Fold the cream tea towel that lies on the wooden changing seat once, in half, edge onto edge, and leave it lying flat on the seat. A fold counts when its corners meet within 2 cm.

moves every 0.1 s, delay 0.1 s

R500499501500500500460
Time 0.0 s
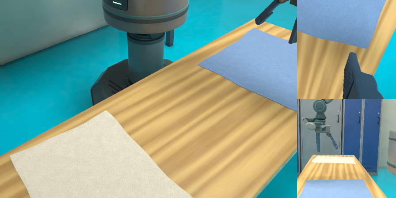C539 R597598437500600501569501428090e552463483

R494500497500498500500
R484503491500496500500
R471507483500494500500
R461510477500492500500
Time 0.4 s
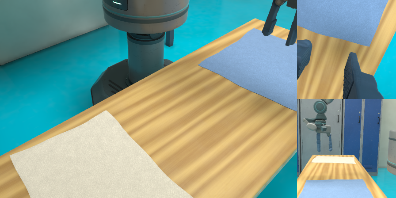C539 R593599434500600501572501430050e550463481

R454512473500492500500
R452512472499492500500
R452512472499492500500
R453512472499492500500
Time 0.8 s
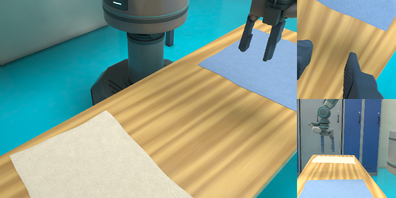C539 R572605421500600501580500440050e539466471

R453513472500492501500
R453514472500491501500
R453514472499491500500
R453514473499492500500
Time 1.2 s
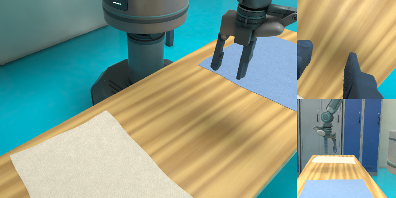C539 R555611411500600501586500449050e532470464

R453514473499492501500
R453514472499492501500
R454515472499492501500
R454515473499492500500
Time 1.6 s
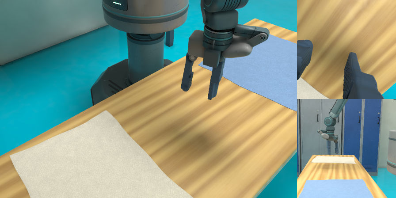C539 R536617399500600501592500460050e520476456

R454517473499492500500
R454517473499492501500
R455518473499492501500
R455518473500492501500
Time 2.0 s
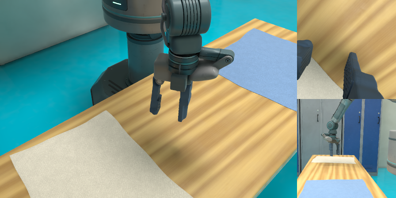C539 R517625387500600501596500471050e509486449

R455520473499492500500
R456522474499492500500
R461522478499492501500
R469520482499493501500
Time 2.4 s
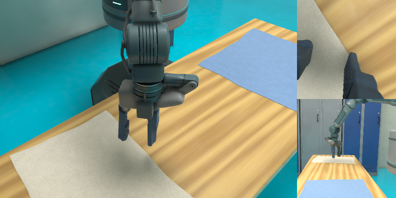C539 R499634376501600501598499482050e497500444

R479515487499493501500
R486510492499494500500
R493505496499495500500
hold
